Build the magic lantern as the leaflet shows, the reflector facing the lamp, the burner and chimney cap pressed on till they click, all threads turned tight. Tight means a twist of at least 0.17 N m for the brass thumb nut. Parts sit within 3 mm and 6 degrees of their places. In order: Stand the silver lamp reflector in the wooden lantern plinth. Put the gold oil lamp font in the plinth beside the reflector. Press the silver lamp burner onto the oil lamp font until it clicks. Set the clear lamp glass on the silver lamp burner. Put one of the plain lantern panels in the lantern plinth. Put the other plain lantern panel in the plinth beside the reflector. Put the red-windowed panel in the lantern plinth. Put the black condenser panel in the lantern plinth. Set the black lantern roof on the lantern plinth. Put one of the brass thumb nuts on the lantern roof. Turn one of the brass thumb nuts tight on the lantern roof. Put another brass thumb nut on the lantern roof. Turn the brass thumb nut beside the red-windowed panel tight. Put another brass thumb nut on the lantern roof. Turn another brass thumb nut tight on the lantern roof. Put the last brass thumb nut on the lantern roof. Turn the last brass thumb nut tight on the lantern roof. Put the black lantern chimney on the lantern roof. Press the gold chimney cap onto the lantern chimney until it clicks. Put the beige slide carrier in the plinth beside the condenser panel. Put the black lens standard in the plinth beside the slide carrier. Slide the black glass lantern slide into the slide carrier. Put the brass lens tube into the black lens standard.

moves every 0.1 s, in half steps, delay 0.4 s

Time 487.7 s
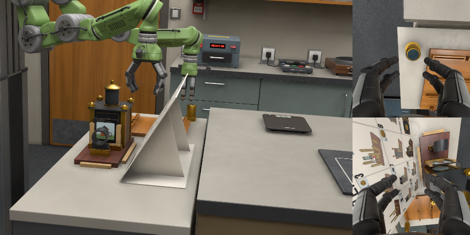C514 R484579637500600500403500523059t518462647i518537647m482538647r482462647e418537672 L523611768499600500491500400053t518535647i518465647m482465646r482535646e447546782

hold
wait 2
L497508497
L496518493
L496532493
L499542496t500498500i500502500m500502500r500498500
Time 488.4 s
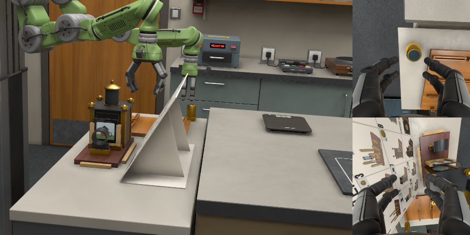C514 R484579637500600500403500523059t518462647i518537647m482538647r482462647e418537672 L524611768499600500491500400053t518535647i518465647m482465646r482535646e447546782

L499538499t500496499i500506499m500505499r500495499
L497526500t500498500i500502500m500502500r500498500
L496512501
Lm500499501
hold
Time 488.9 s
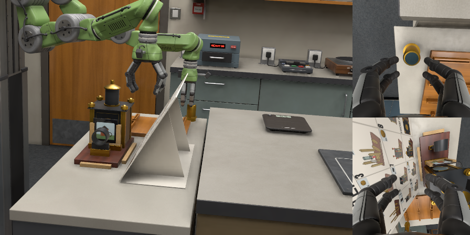C514 R484579637500600500403500523059t518462647i518537647m482538647r482462647e418537672 L524619766499600500491500400051t518534647i518466647m482466646r482534646e448548781

L497498503t500497500i500503500m500502500r500498500
Lt500491500i500508500m500508500r500492500
Lt500488500i500512500m500512500r500488500
Lt500492500i500511500m500512500r500488500
Lt500494498i500509498m500507498r500494498
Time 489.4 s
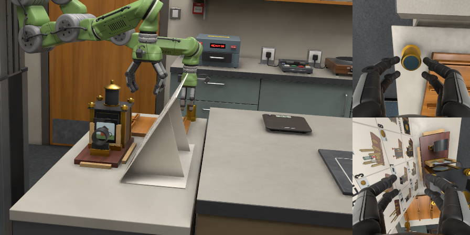C514 R484579637500600500403500523059t518462647i518537647m482538647r482462647e418537672 L523622766500600500491500400048t518532647i518468646m482467647r482532646e448549781

Lt500482492i500526489m500521491r500480491
Lt500471485i500541478m500533481r500467481
Lt500468484i500543476m500530482r500469482
Lt501465483i500546474m500523487r500477487
Lt501466484i500547474
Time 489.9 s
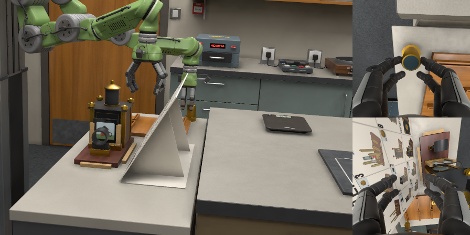C514 R484579637500600500403500523059t518462647i518537647m482538647r482462647e418537672 L523622766500600500491500400035t518525647i518474647m482482645r482519645e448549781

hold
Li500546474m500522486
hold
Lt500468485i500545476m500521487r500479488
hold
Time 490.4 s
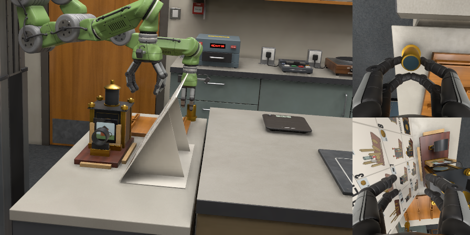C514 R484579637500600500403500523059t518462647i518537647m482538647r482462647e418537672 L523622766499600500491500400032t519523646i518475646m482495640r482505640e448549781

Lt500468486i500544477m500520488r500480488
L497494500
hold
Lt499469486i500543478m500519489r500481489
Lt499470487m500518490r500482490
L497498503i501542479m500517490
L492500503499500490500t501471487i501541479r500483490e473534504
L482500504497500472500t501471488i501540480r500484491e429576511
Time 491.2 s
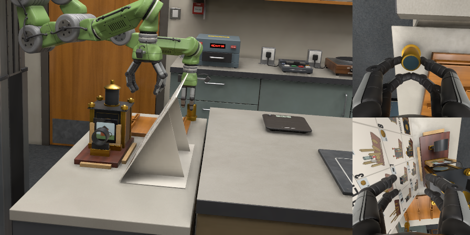C514 R484579637500600500403500523059t518462647i518537647m482538647r482462647e418537672 L523622766499600500491500400032t519523646i518475646m482495640r482505640e448549781

L470502504496500456500
L465504504494500446500
L462508504494500443500t500472488m500516491
L463506503497500458500
L465508504499500479500t500476491i501534485m500513493r500487493
